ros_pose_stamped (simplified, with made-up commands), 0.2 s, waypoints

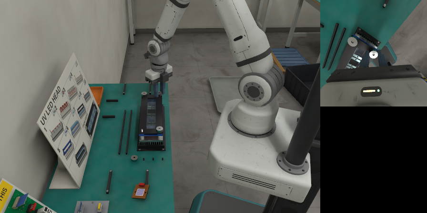R 457 -124 898, 0 0 -100, -49 -87 0, 24. Base. Camera 86 811 1600, 29 -74 -61, -93 -36 -1
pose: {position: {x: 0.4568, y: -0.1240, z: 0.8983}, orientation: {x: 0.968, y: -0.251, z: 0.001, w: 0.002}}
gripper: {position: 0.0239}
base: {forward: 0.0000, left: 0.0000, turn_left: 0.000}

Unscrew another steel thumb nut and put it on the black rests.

pose: {position: {x: 0.4568, y: -0.1241, z: 0.8979}, orientation: {x: 0.959, y: -0.285, z: 0.001, w: 0.002}}
gripper: {position: 0.0389}
